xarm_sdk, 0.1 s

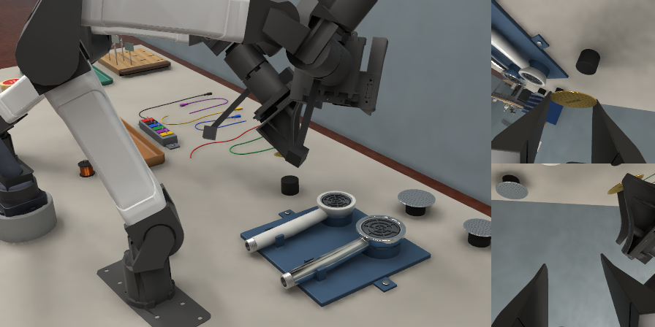R 395 -346 195, 81 36 -47, -40 92 1, 75. L 403 -217 80, 28 -62 -73, 78 59 -21, 59. Camera -243 -909 504, 56 71 -43, 77 -64 -5
right.set_servo_cartesian([395.5, -346.3, 195.2, 178.7, 62.2, -157.5])
right.set_gripper_position(850)
left.set_servo_cartesian([403.2, -217.2, 80.4, -163.6, 40.4, 138.2])
left.set_gripper_position(669)

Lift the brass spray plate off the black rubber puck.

right.set_servo_cartesian([395.5, -341.2, 195.4, 178.1, 63.6, -157.1])
left.set_servo_cartesian([416.4, -229.3, 90.5, -147.6, 40.5, 153.8])
left.set_gripper_position(651)
